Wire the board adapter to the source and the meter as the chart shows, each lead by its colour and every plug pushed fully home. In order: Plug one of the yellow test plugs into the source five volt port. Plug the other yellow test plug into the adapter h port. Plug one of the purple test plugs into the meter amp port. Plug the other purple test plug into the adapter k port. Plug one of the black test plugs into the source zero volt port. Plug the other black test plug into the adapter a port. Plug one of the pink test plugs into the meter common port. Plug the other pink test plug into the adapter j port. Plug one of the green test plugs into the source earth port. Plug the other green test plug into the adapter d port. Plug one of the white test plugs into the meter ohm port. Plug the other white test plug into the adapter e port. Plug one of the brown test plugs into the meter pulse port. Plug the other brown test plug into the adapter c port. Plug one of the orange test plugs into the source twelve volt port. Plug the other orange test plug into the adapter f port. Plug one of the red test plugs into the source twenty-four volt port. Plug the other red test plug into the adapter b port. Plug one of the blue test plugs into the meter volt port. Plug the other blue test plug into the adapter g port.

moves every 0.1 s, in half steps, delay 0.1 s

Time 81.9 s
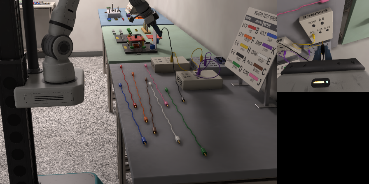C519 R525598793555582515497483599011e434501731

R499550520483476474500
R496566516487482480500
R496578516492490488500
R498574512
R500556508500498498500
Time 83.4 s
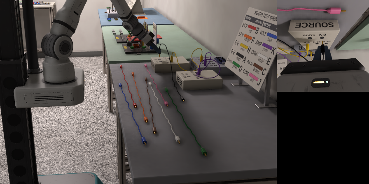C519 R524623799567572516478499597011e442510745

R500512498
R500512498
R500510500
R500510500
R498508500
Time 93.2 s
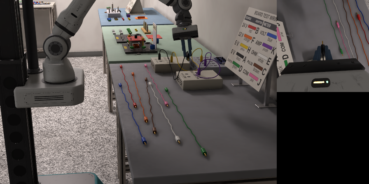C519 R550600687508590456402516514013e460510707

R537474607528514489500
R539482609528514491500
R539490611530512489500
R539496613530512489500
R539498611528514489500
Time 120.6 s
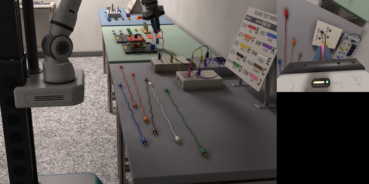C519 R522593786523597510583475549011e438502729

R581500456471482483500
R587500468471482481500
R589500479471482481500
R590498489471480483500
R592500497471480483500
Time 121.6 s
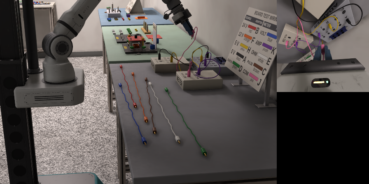C519 R568595776555580476553488584011e461520741

R546574499473482483500
R532586497482486487500
R522592495490492494500
R514582496494496498500
R510560498
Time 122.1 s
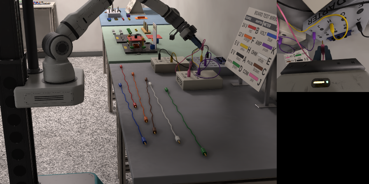C519 R580614775567567470541500591011e471533747

R504532498
hold
hold
hold
R498506500
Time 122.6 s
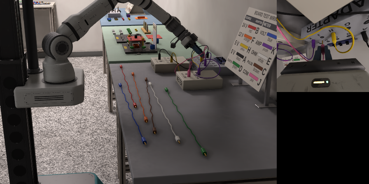C519 R581622775568567470540500591011e473537748

R498510500
R500512500
R500512500
R500510500
R500510500
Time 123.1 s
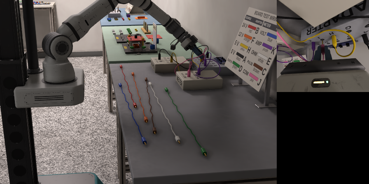C519 R581625775568567470540500591011e474538749

R500510500
R498510500
R498506500
hold
hold
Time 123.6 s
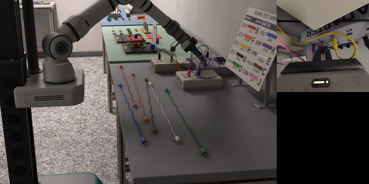C519 R581627775568566470540500591011e475539749

R498512500
R498520500
R498526500
R498526500
R498528500
R498530500
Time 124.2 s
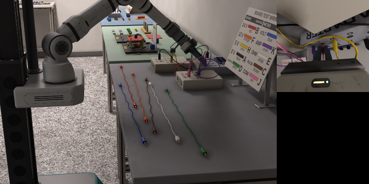C519 R581629775569565470540500591011e475541750

hold
hold
R498514500
R498504500
R498500500
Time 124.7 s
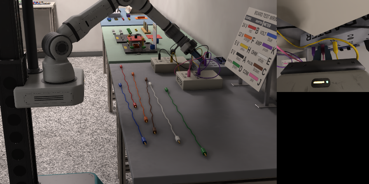C519 R581630775569565469540500591011e475541750

R498496500
hold
hold
R498498500500500500510
R498500500500500500509
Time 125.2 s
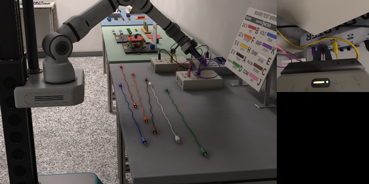C519 R581630774568567470540500592011e475541749

hold
hold
hold
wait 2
R494470502
R488438504498498502500
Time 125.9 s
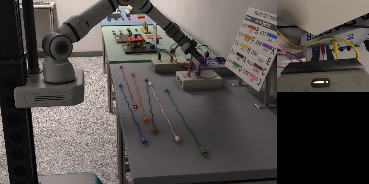C519 R581630775568567470540501592020e475541750

R482410499494490510500
R478402487489484518500
R475404463487482520500
R472416441485482522500
R474436419485480522500
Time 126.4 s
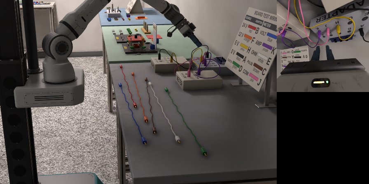C519 R575606770563572471529513595020e467527743

R475456403485480522500
R477472393485482520500
R479486391485482520500
R479498391485480522500
R481504389485480522500
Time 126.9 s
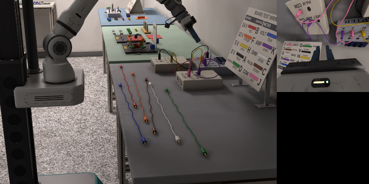C519 R569598743553580471507530595020e460514728

R481508387485482522500
R483512386485482520500
R483514388485482520500
R483516388485482522500
R483516388485480522500
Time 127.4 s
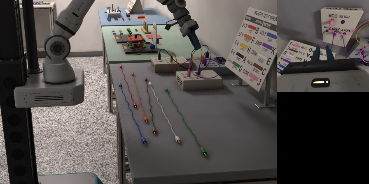C519 R565601713542585468483542589020e458510716

R483516388485480520500
R483516386485482520500
R483516386485482520500
R483516386485480522500
R483514388483480523500
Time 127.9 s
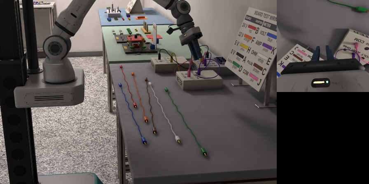C519 R561605682531588463459547578020e460510705

R483514388483482521500
R483516388485482520500
R483514386485482520500
R483514386485480520500
R483514386485480520500
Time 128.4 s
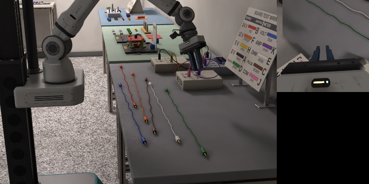C519 R556609652521587455437547561020e463513694

R483514386485482520500
R485514386483482523500
R485514386483480523500
R485514386485480520500
R483512386485482520500
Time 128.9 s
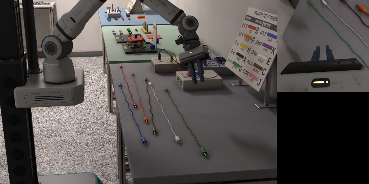C519 R552613622513583446418540542020e467519681

R485512388485482520500
R485514388485480520500
R485516386485480520500
R485516386483480521500
R485518388483480521500
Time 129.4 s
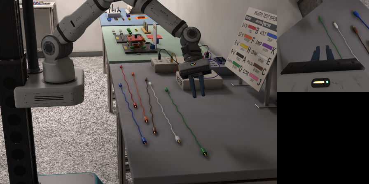C519 R548617591508578437406527521020e471528668

R487522388485482520500
R487526388485482520500
R489530392485480520500
R489538398485480518500
R491546406485482518500
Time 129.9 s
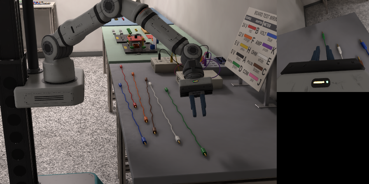C519 R545624562505570428400509501020e473542654

R496552432488486514500
R499548462492492508500
R500528486496496502500
R502510498
hold
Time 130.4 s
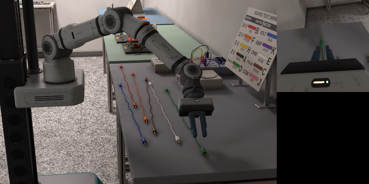C519 R544635549506565424400500492020e475555645

hold
R503506482
R507514464
R507526456
R507532460498500500500
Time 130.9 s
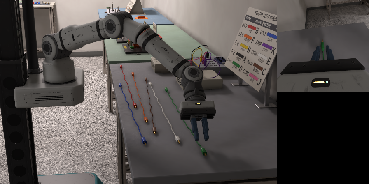C519 R545637544506565424400500492020e476560643

R503532474
R502526488
R500512498
R500504500
hold
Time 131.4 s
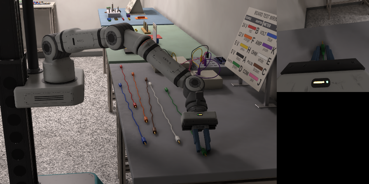C519 R546643539506564424400500492020e477570640

hold
R500498500500500500480
hold
R500500500
R500500500
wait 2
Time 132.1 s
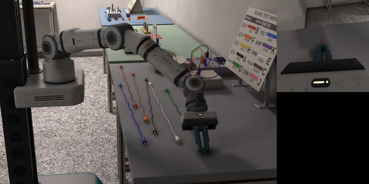C519 R546643539506564423400500492012e477570640

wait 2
R500470502500502494500
R500436506502504488500
R501408520503504482500
R499402536505504476500
R498406558505506472500
